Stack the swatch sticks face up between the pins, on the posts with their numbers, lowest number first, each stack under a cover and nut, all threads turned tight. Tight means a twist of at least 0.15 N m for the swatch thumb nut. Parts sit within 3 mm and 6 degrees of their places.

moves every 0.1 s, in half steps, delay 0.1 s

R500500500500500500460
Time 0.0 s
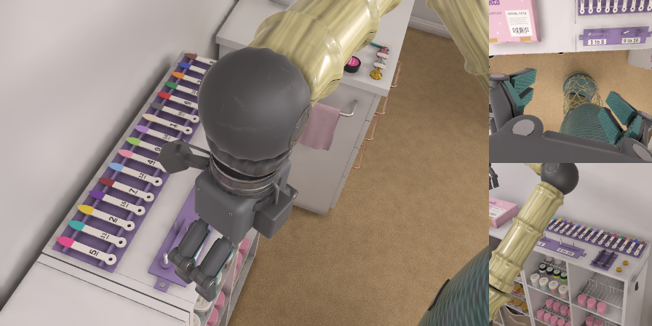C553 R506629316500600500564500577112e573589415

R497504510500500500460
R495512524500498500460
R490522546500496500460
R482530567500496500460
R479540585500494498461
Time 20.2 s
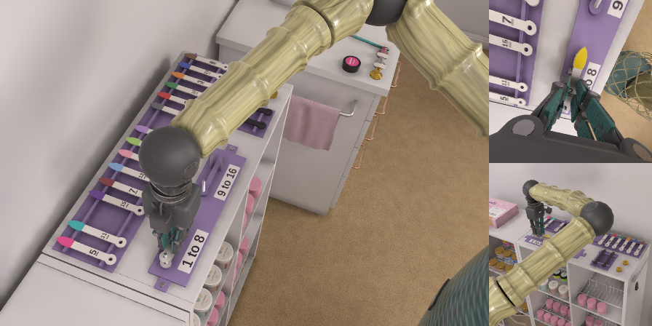C553 R484702359500600500593500464013e569628442

R500512500
R500512498
R500510498
R500510500
R502510500
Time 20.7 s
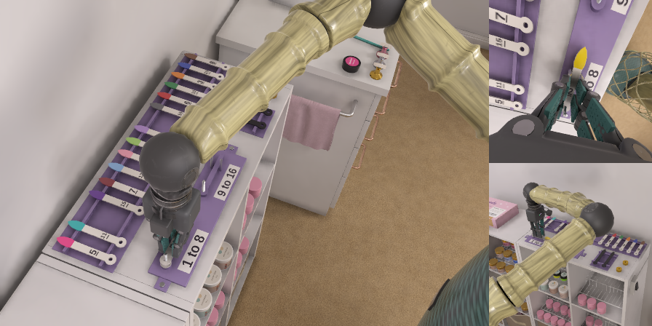C553 R484705359500600500593500464013e568629442

hold
hold
R500500500500500500511
hold
hold
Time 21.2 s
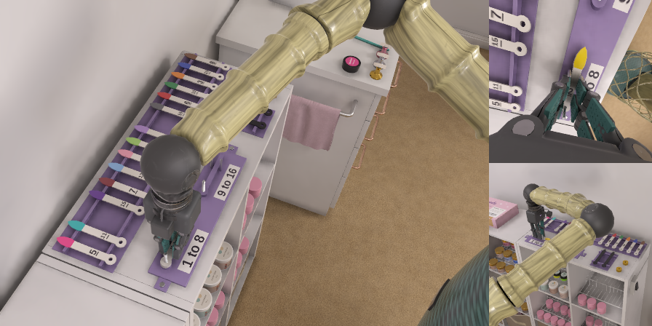C553 R484707359500600500593500464014e568630443

hold
hold
R500490498
R500476500
R500464500
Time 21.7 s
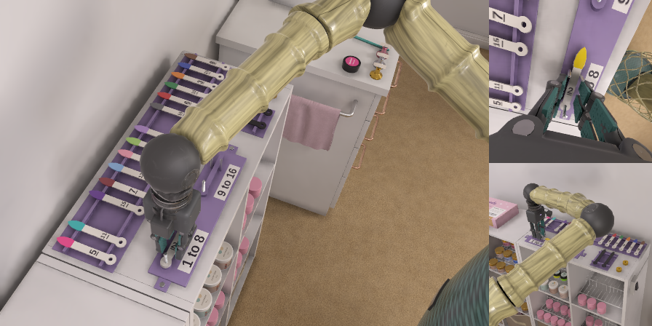C553 R484705359500600500593500464024e568629443

R500454500
R499458510500496500500
R501468528500488500500
R503480554500478500500
R504488580500468500500
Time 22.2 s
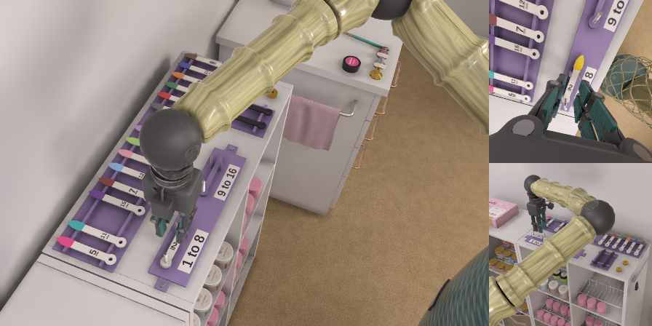C553 R484695363500600500596500471024e572625444

R507494600500458500500
R506496612500452498500e553532555
R506498618500450498500
R506502618500450500500
R506500618500450500500
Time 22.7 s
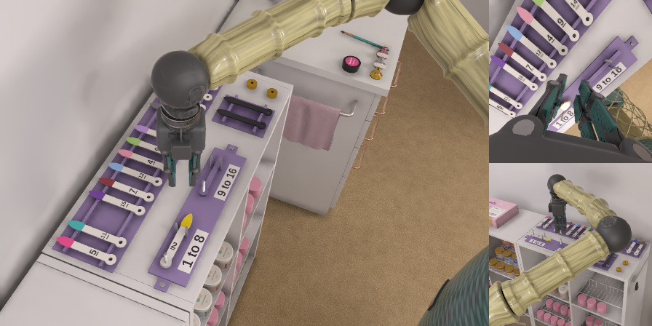C553 R486694393500600500599500512024e585631457

R508500619502450500500
R506500618502450500500
R506500618500450500500
R506500618500450500500
R508500621502450500500
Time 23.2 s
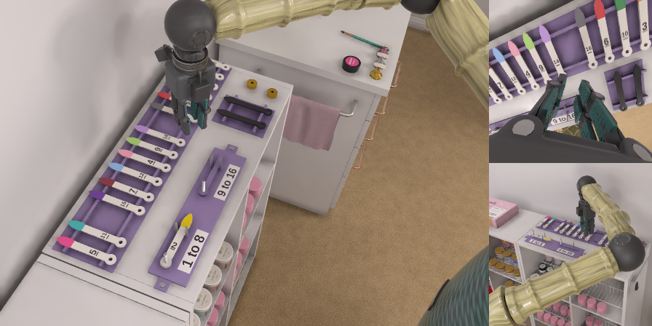C553 R487694426500600499583500557024e599637468

R506502618502450500500e533524522
R506506618502450500500
R506514608502452500500
R505524592502458500500
R502534568502470500500
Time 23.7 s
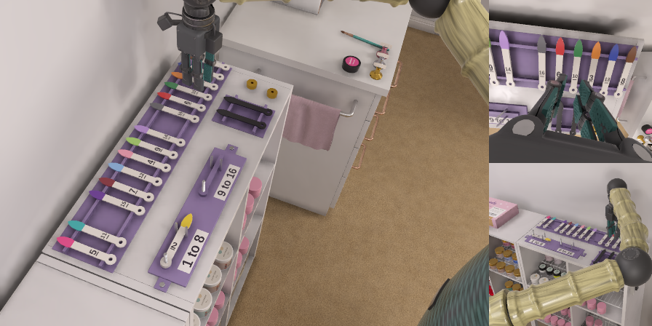C553 R489696458500600500549500587024e608643473

R502542546502480500500
R501536526500488500500
R499524512500494502500
hold
R500502498
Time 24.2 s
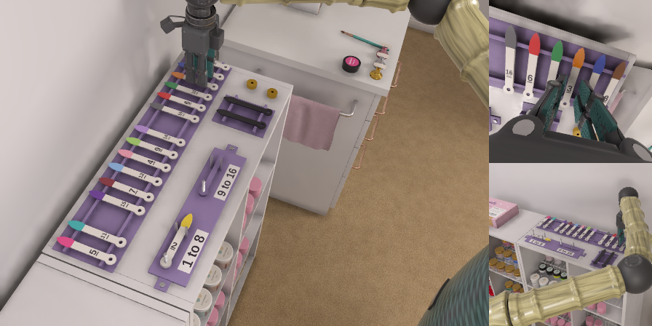C553 R490705468500600499536501593024e610649475

hold
hold
hold
R500506498
R500514498
R500514498500498498500
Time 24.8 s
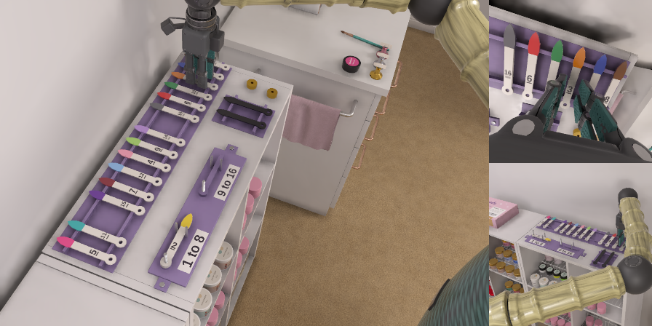C553 R490706467500600500536500593024e610649475

R500510498500498498495
hold
R500502498
hold
R500502500500500500490
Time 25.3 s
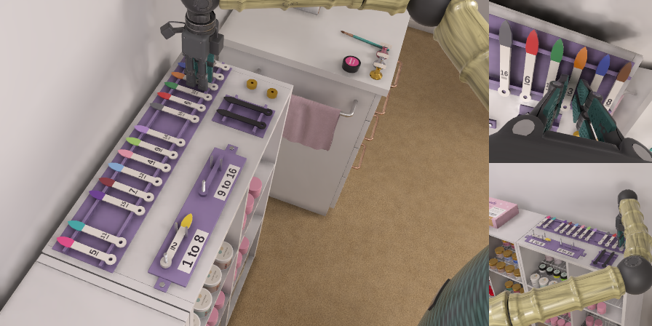C553 R490708467501600500535500594019e610650475

R500502500500500502490
R500502500500500502493
R500502500500500500493
R498500500500500500493
R498490500
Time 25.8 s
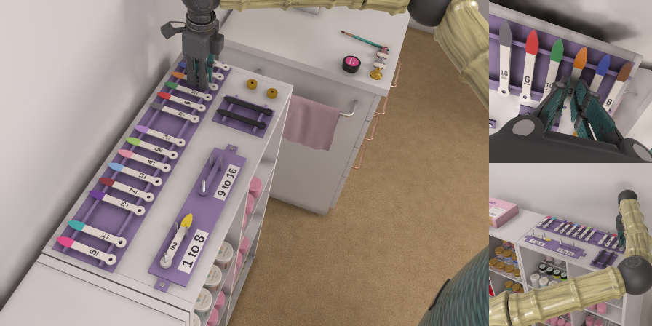C553 R490708467500600500535500594013e610650475

R500476496502502500500
R499454480502508500500
R498440460500516500500e492478494
R495446434500526500500
R495466412500536500500
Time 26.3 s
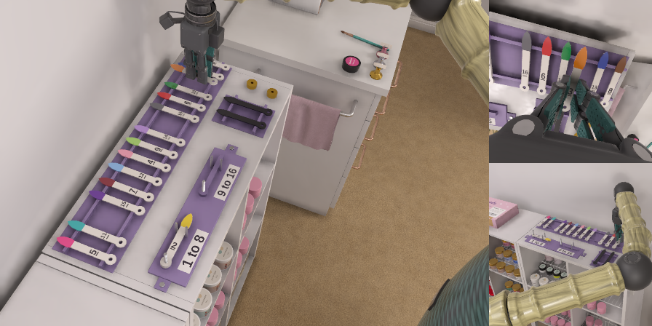C553 R489698461500600500543500590013e609646474

R494482394500544498500
R494494384498548498500
R492500379498550500500
R492500381500550500500
R494498380498550500500
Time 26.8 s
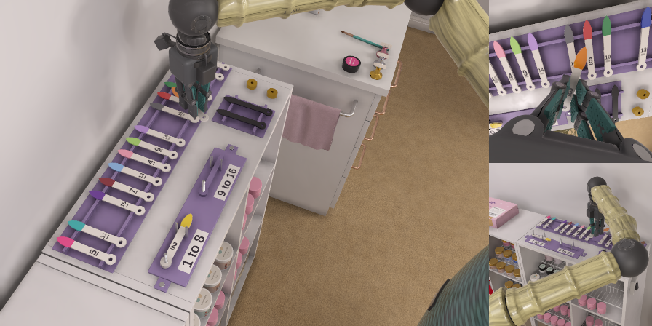C553 R488695431500600501577499563013e603640470

R494500380498552500500e457486474
R492500379500552500500
R492500379500550500500
R494498380498550500500
R494500380498550502500
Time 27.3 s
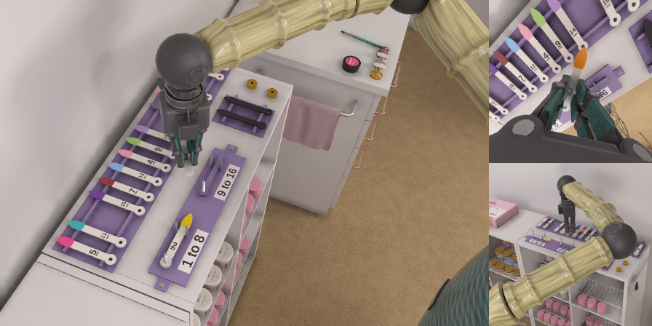C553 R486695398501600501598499520013e590634461

R492500381500550502500
R494500384500550500500
R494504396498544500500e449486451
R495506414498536500500e458494460
R497508438498526500500
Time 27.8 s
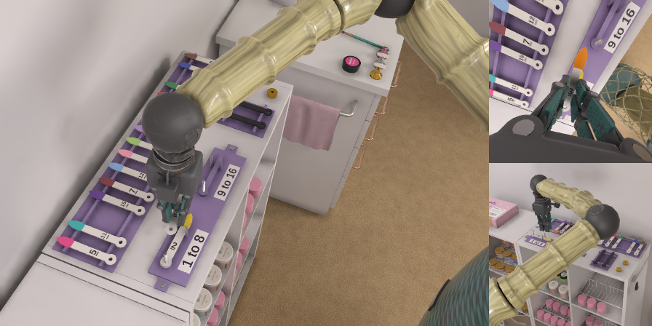C553 R484695367500600501597500476013e575627448

R498510460500518500500
R499508478500510500500
R500504492
hold
hold
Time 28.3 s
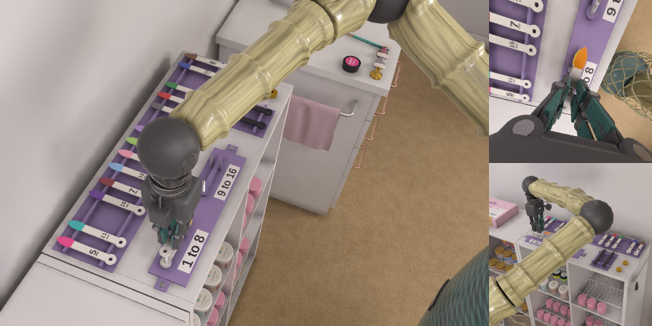C553 R484697359501600500593500465013e570626442

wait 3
R500500498
R500502498
R500506498
R500508498
R500510500
